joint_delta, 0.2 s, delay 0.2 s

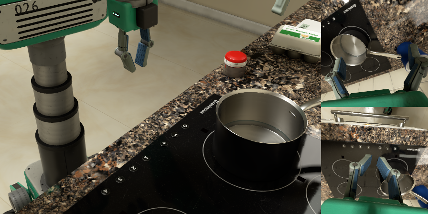R joints 142 -1 49 85 -27 -68 46, 469 -1 214, -1 4 -100, -10 99 4, 15. L joints 149 3 -2 70 -1 -78 -3, 576 329 286, 0 0 -100, 0 100 0, 116. Torso joints 308. Camera 1001 -357 582, -63 50 -59, 60 80 3

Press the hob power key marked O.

R415403507422502558485485
